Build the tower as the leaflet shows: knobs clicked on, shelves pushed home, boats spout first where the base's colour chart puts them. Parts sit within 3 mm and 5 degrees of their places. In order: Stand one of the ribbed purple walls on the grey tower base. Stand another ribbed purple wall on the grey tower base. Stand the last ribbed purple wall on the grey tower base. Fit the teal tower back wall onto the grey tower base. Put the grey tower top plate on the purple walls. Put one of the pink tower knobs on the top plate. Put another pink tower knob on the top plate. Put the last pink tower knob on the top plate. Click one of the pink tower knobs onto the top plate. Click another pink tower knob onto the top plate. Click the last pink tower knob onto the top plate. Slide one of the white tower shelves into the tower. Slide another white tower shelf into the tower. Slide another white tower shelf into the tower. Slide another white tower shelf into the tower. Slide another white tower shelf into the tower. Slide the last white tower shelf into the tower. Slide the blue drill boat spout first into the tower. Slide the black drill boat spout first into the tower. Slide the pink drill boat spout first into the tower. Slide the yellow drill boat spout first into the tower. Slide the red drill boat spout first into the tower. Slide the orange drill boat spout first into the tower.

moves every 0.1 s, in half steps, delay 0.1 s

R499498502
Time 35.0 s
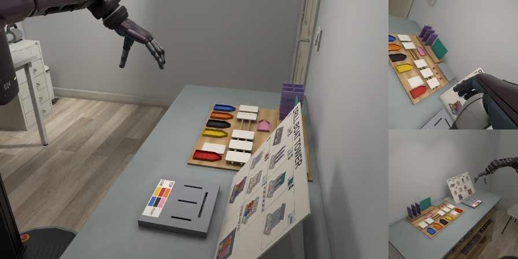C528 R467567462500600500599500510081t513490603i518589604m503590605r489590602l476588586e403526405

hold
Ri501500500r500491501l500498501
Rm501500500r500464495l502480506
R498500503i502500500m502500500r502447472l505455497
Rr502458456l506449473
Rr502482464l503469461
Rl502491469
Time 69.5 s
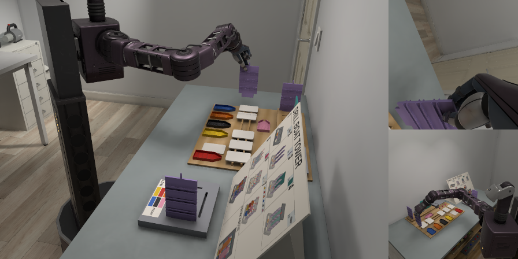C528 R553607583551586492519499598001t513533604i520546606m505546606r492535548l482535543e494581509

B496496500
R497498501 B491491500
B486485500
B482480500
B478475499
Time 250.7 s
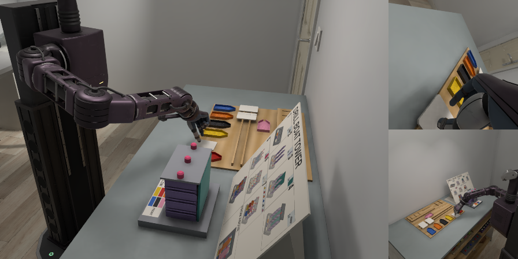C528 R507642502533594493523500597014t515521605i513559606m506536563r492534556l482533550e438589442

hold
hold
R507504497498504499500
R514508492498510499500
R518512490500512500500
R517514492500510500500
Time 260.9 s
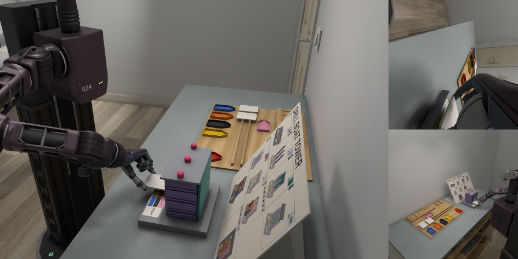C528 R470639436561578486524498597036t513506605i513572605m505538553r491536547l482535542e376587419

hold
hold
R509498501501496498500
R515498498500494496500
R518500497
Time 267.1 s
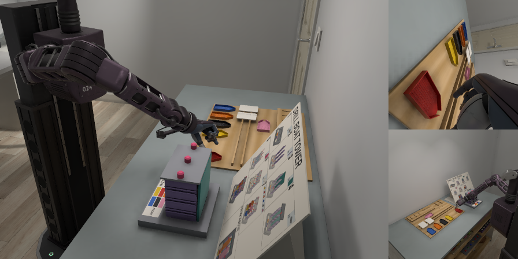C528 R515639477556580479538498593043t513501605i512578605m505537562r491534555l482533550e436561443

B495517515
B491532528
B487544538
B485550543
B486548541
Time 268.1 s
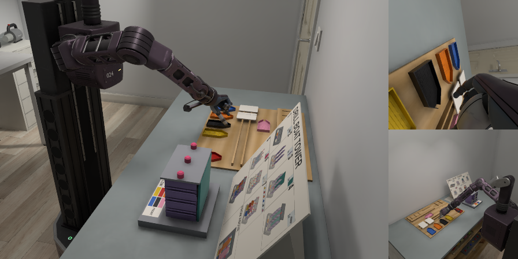C528 R531639531559580489521498598043t513501605i512578605m505537562r491534555l482533550e460561483

hold
hold
hold
hold
hold
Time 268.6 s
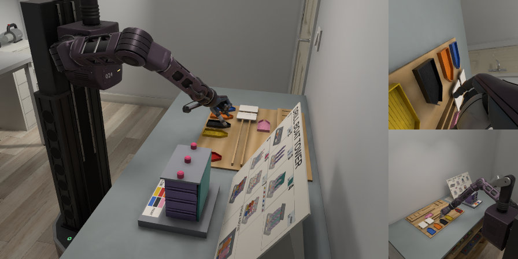C528 R531639529559580489521498598043t513501605i512578605m505537562r491534555l482533550e459561482

R511496528501500503500
R522492556501500505500
R530490570501502505500
R531492568500502504500
R531496561500502504500
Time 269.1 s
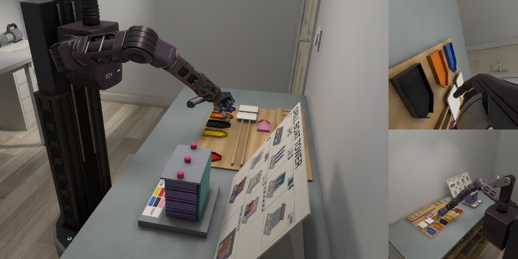C528 R535638538556582490522498598043t513501605i512578605m505537562r491534555l482533550e464561489

R530500558501500505500
R529504553501500505500
R524506545
R515504530501502503500
hold
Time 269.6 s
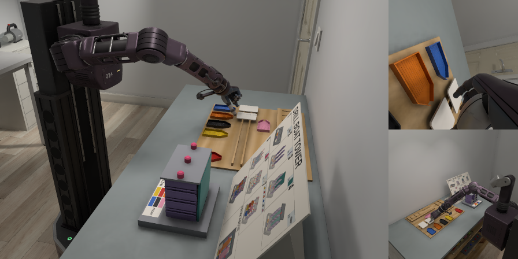C528 R542639552552585489522498597043t513501605i512578605m505537562r491534555l482533550e470565502

hold
hold
hold
hold
R498498499
hold
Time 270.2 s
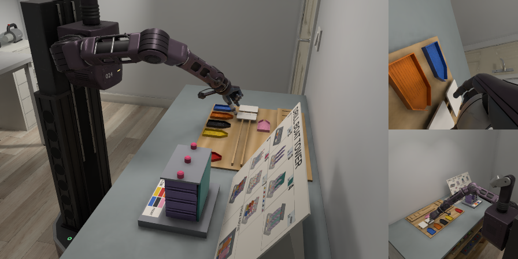C528 R543639553551585489523498597043t513501605i512578605m505537562r491534555l482533550e470566503

hold
hold
R504514500499498497500
R510528499
R513532498e506550494
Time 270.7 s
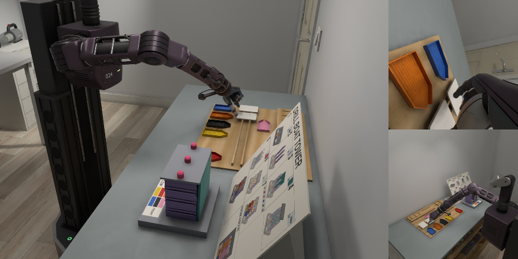C528 R544641553552585490522498597043t513501605i512578605m505537562r491534555l482533550e471567503

R513526498
R505516499
hold
hold
Rt500505500i500493500
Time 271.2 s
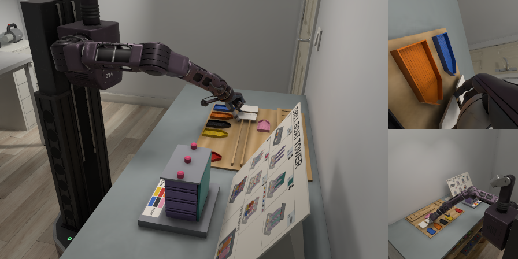C528 R546645552552585490522498597043t513501605i512578605m505537562r491534555l482533550e471575502

Rt500511500i500488500
Rt500511500i500494500
Rt500499500
R499498502t500504500i501493500m500500499r500500499l500500499
Rt500508500i501488500m500500497r500500497l501500498
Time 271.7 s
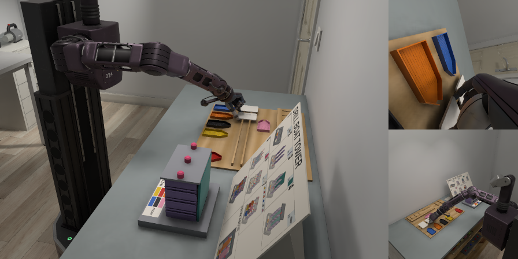C528 R546645552552585490522498597037t513505605i512572605m505537562r491534555l482533550e471575502

Rt501512500i501488500
Rt501514499i501487499m500500497r500500498l501500498
Ri501488499m500500497r500500498l501500498
Rr500500498
Rm500500497r500500498l500500498
hold
Ri501487499m500500498r500500498l500500498
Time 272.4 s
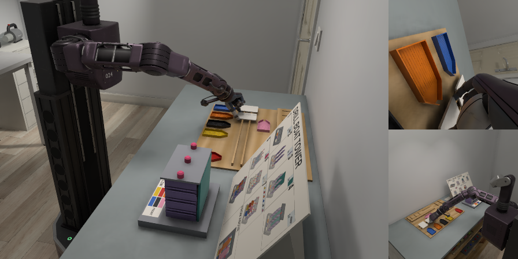C528 R546645552552585490522498597036t513505604i512571605m505537556r492534551l482533546e471575502

R499496502m500500498r500501498
R497478498
R491460492
R476454471m500501499r500501499l500501499
R463460454
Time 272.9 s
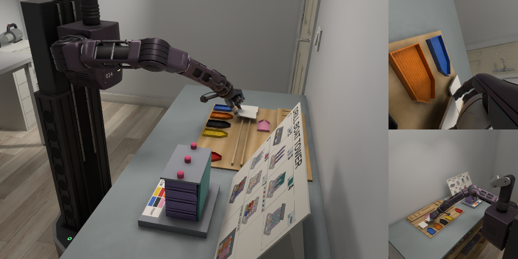C528 R545640551553584490522498597036t513505604i512571605m505537554r492535549l482533544e471572500

R461470448
R464480452498500499500
R461484448r499501499l500501499
R451484438
R439486423501500498500
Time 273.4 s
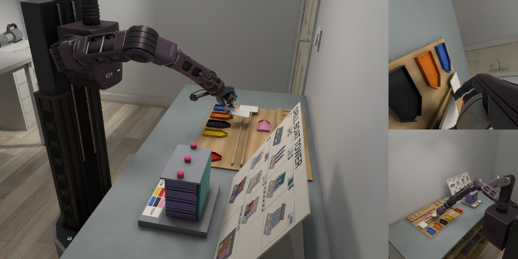C528 R535634537553584489522499597036t513505604i512571605m505538553r491536547l482534543e463561488

R430488411499500497500
R427492409
R425496412498500499500e417498421
R425500412498500499500
R425500415499500497500
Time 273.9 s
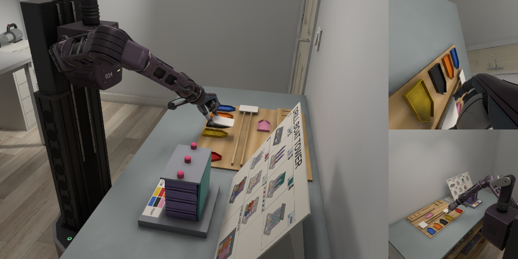C528 R517631513555583489522498597036t513505604i512571605m505538553r491536547l482535543e445557468

R427504420
R433506429498500499500e398556440
R446506443e414554457
R455504454498502499500e426538471
R453504450e426534479
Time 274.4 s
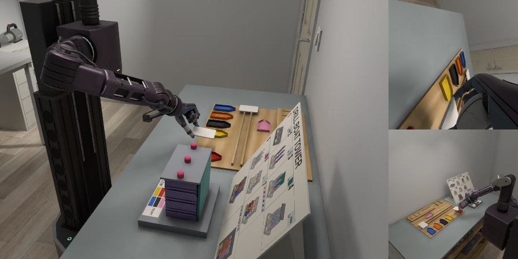C528 R500633494557582488523498597036t513505604i512571605m505538553r491536547l482535543e420568451

R441506439499500497500e406538480
R429508424499500497500e396538486
R426508417499500497500
R433504417
R443504425498500499500
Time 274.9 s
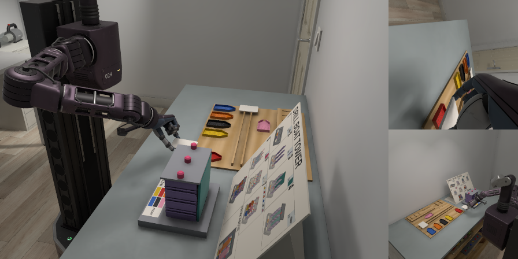C528 R484634476559580488523498597036t513505604i512571605m505538553r491536547l482535543e396577446

R459502440499500497500
R468500448
R471498436498500499500
R468492417497502498500
R472488403498502496500
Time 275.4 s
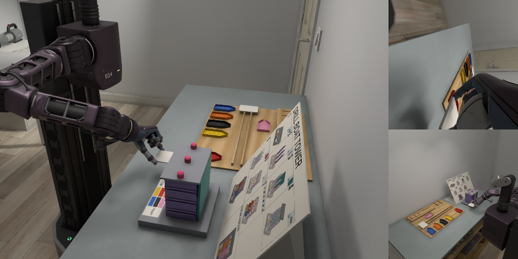C528 R474634458560579487523498597036t513505604i512571605m505538553r491536547l482535543e382581448

R479486400
R489486418499500497500
R495490443
R496494472
R498496492
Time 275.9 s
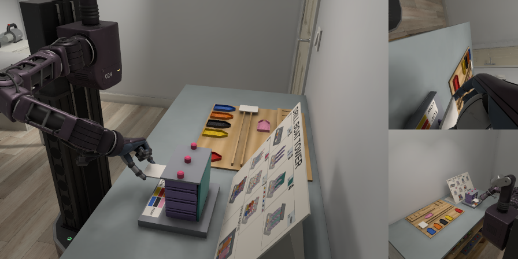C528 R470631437562577487523498597036t513505604i512571605m505538553r491536547l482535543e382581448

hold
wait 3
R501500503
R502500504
hold
hold
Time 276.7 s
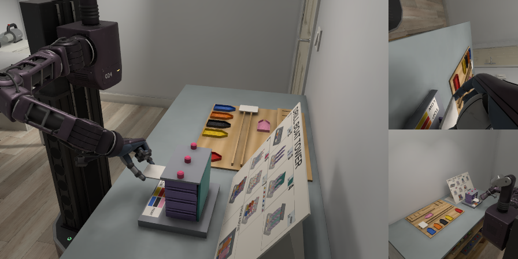C528 R470631437562577486523498597036t513505604i512571605m505538553r491536547l482535543e382581448

hold
R510498499499500497500
R518498497498500496500
R521500496
R523500497e522494495
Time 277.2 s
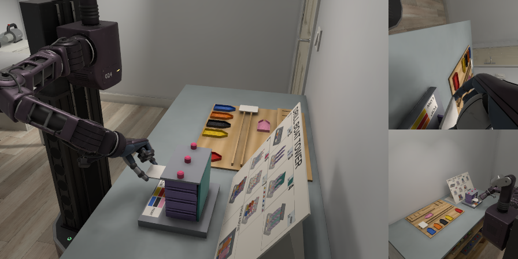C528 R472631436563576486523499597036t513505604i512571605m505538553r491536547l482535543e384581448

R525498497499500497500e526492495
R528498496
R526500495498500492500
R524502496497500486500
R520500498496500484500
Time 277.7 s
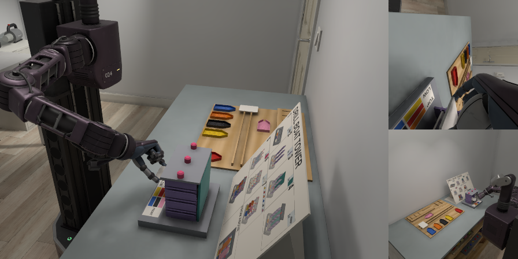C528 R479631434566573485523498597036t513505604i513571605m505538553r491536547l482535543e390580447

R520500498494500482500
R518500497494502482500
R518500497494502482500
R515500498496500484500e502518501
R515500498497500486500t500510500i501490499e504520500
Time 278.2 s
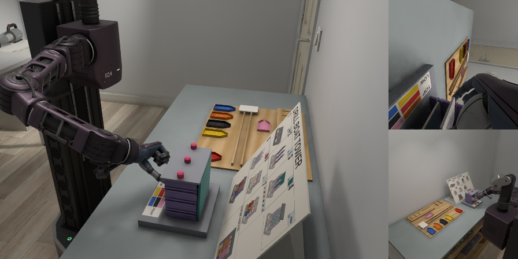C528 R485631433577562482524499597036t513505604i513571605m505538553r491536547l482535543e391582447

R510500499498500492500t500503500i500497500
Rt500499500i500501500
Rt500497500i500503500
Rt500496500i500504500
hold
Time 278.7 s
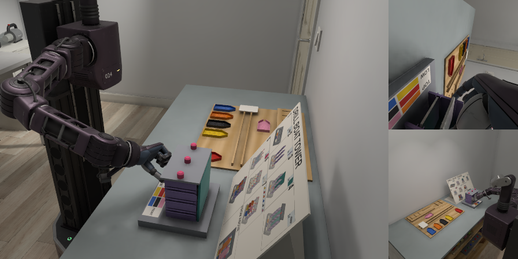C528 R486631433580558482523499597040t513503604i513573605m505538553r491536547l482535543e392585447

Rt500499500i500502500m500499503r500499502l500500501
Rm500499506r501498503l500499503
R496500502m500499506r500499505l501498505
R478500505498500499500m500500505r500499503l500499503
R462500505496504500500m500500503l500500501
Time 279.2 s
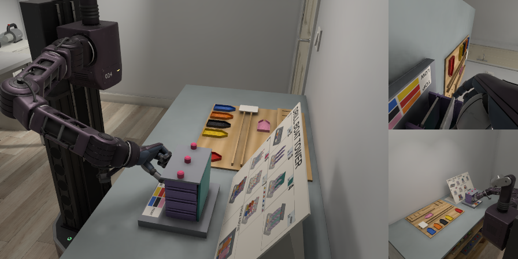C528 R486632433580558482523499597042t513501604i513576605m505536559r491534551l482533546e392585447

R462498489497510501500m500500502r500500502l500500501
R476498474499514502500e478506505
R501500472500512500500t499501500m500500501e496510502
R520500479500508500500r500500502l501500501e517514499
R528498489l501500501e522510499
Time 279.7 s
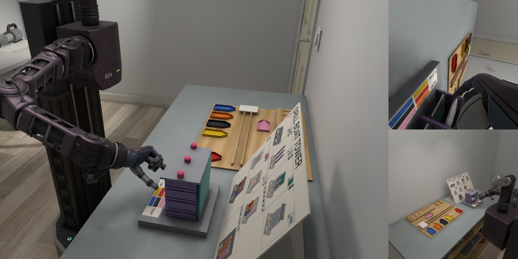C528 R480632428578557474532500595042t513502604i513576605m505536562r491534553l482533548e385585448

R522498495l500500501e523510497
R513498498r500500501l500500502
hold
hold
hold
R482500515
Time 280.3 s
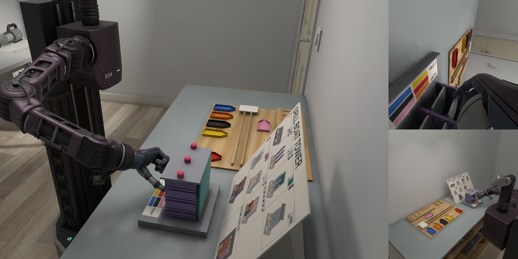C528 R484631426577557473532500595042t512502604i513576605m505536562r491534555l482533550e389587447

R467500531t500499500i500502500
R475500560501500503500
R497500585501500505500i500501500
R521502600503498507500
R537502605503496507500
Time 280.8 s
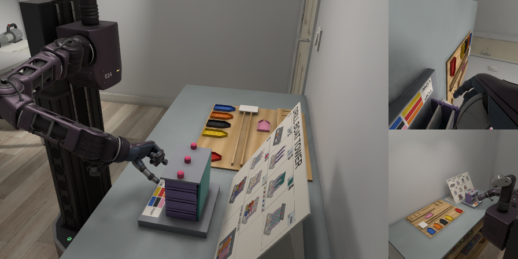C528 R480632437576559473533500594043t512501604i512578605m505536562r491534555l482533550e382585448

R546502605503496507500
R549500605503498507500
R548500602502498508500
R549500600502498508500
R544500585
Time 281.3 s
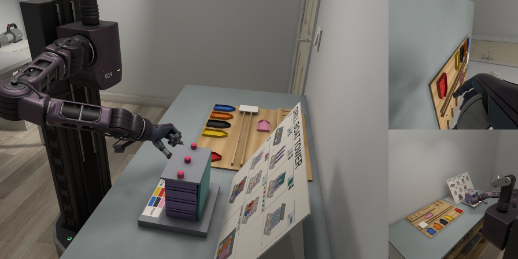C528 R491633464573564476531500595043t512501604i512578605m505536562r491534555l482533550e390586447

R538500572502498504500
R531498561502498504500
R528498557501500505500
R534500570501500505500
R546500586503498507500
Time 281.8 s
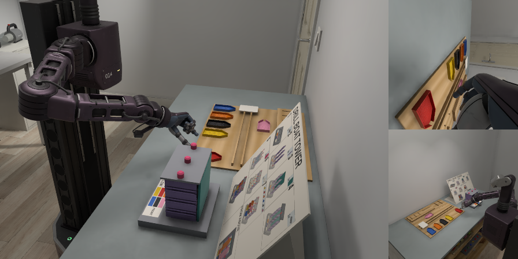C528 R500633482570568478529500596043t512501604i512578605m505536562r491534555l482533550e404586447

R553500598503498507500e589512519
R553498601502498508500e594512527
R553498601502498508500e594514534
R550498598503498507500e590518541
R547498592503498507500e583512544
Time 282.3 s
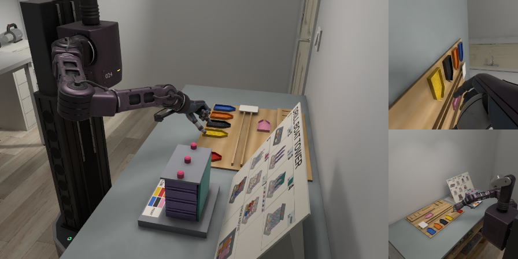C528 R513633506566573481527500596043t512501604i512578605m505536562r491534555l482533550e427589453

R542498582503498507500
R533498565
R526500553502500504500
R531500561502500504500
R539498578501498505500
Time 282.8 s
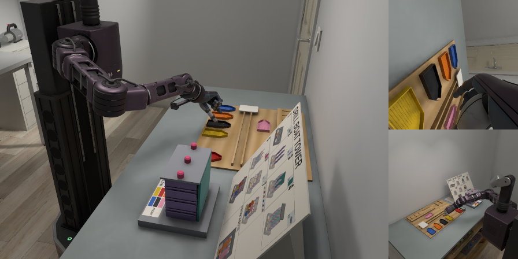C528 R523633526562577483526500596043t512501604i512578605m505536562r491534555l482533550e445591464

R547500592502496508500
R550502598503496507500
R550504598503498507500
R548504595503498507500
R538504577501498505500
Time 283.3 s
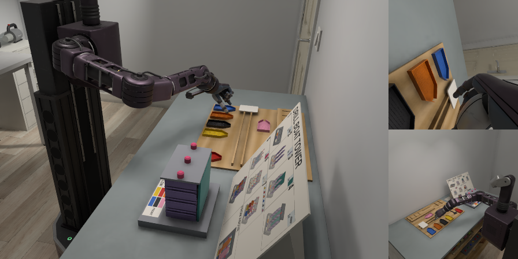C528 R535634549557581486524499597043t512501604i512578605m505536562r491534555l482533550e462592483

R530506558502498504500e531496561
R529510553502500504500
R532514555502500504500
R530516551501498503500
R526514542501498503500
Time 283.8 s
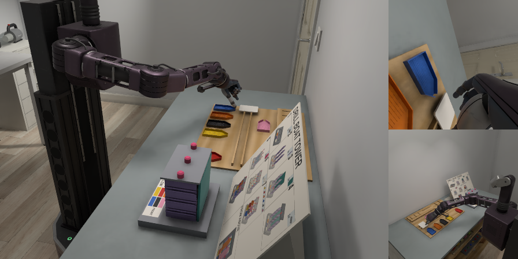C528 R544637565553584489523498597043t512501604i512578605m505536562r491534555l482533550e470593501

R513508524
R504502509
hold
hold
hold
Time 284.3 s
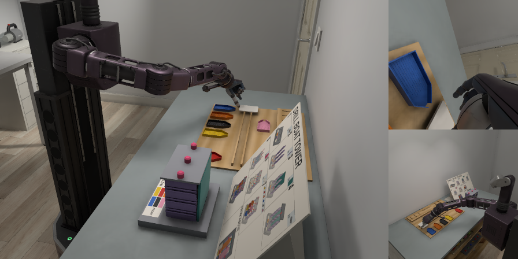C528 R548639571552585489522498597043t512501604i512578605m505536562r491534555l482533550e472594509

hold
R497500501
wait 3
R505514499
R512528496
R514532497
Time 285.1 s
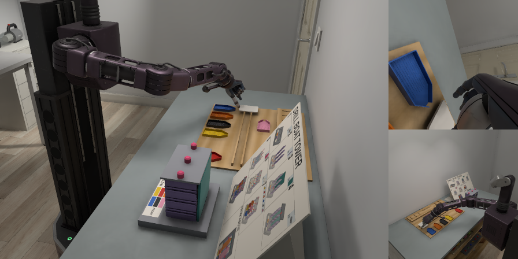C528 R548640571552585489523498597043t512501604i512578605m505536562r491534555l482533550e472595509

R510526499
R504514500
hold
hold
Rt500506500i500494500
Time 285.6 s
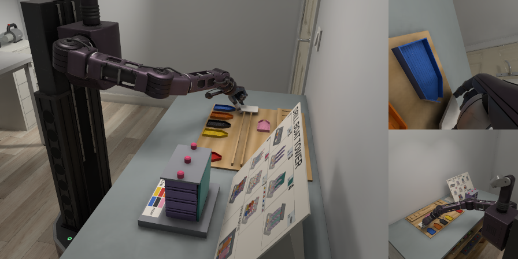C528 R550645570552585489523498597043t512501604i512578605m505536562r491534555l482533550e472598513

Rt500512500i500488500
Rt500502500i500499500
Rt501505500i501496500m500500499r500500499l501500499
Rt501510500i501490500m500500497r500500497l501500498
Rt501511500i501488500
Rt500512499i500487499m500500497l501500498
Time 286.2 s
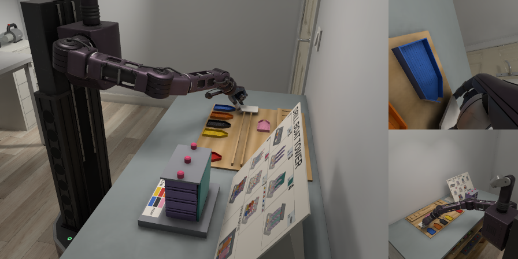C528 R550645570552585489523498597036t513506605i513573605m505537561r492534554l482533549e472598513

Rm500500497r500500498l500500498
Ri501488499r500500498
Rm500500497r500500498l500500498
hold
Rt501513500m500500498r500500498l500501498
hold
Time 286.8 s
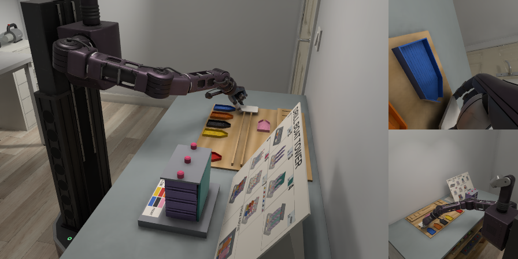C528 R550645570552585489523498597035t512506604i513572605m505537555r492534550l482533545e472598513

R499496502m500501498r500501498l500501498
R498478499
R494460494500498500500
R483456473r500501499l500501499
R473462456501498498500e490478435
R472472450499498497500e483480431
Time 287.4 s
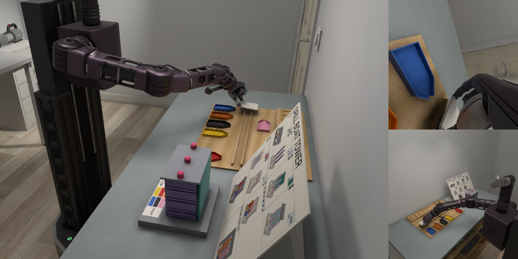C528 R549639568552585490522499598036t513506605i513572605m505538553r492535548l482535543e471595508

R473484456e483486443
R470488446498498499500
R462488432499498497500
R452488417499496497500
R447490409501496498500
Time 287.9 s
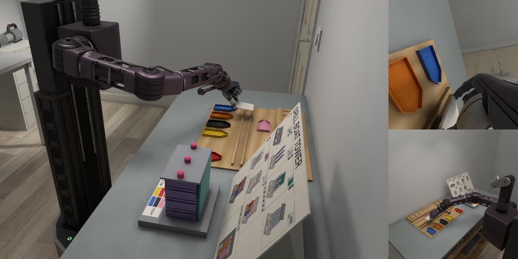C528 R542634553554583490520499598036t513506605i513572605m505538553r492535548l482535543e466592490

R447492409501496498500
R450494413e440492426
R460494431498498499500
R470494446498498499500
R471496452498498499500
